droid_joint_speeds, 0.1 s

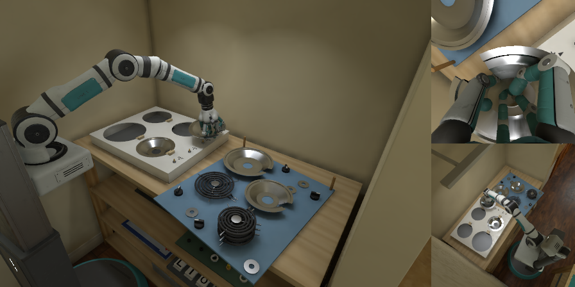R joints 21 57 61 -6 55 -97, 729 -276 108, 8 -13 -99, 18 98 -11, 13, tips 0 -17 150, 26 -8 109, 4 12 147, -8 11 147, -26 -8 108. Torso joints 773. Base. Camera -279 -901 761, 74 44 -51, 52 -85 2

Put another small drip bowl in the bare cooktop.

[-0.42, 0.13, -0.27, -0.07, 0.37, 0.34, 1.00, 0.000, 0.000, 0.000, 0.000, 0.000, 0.000, 0.000, 0.000, 0.000, 0.000, 0.000, 0.000, 0.000, 0.000, 0.000, 0.000, 0.000, 0.000, 0.00]
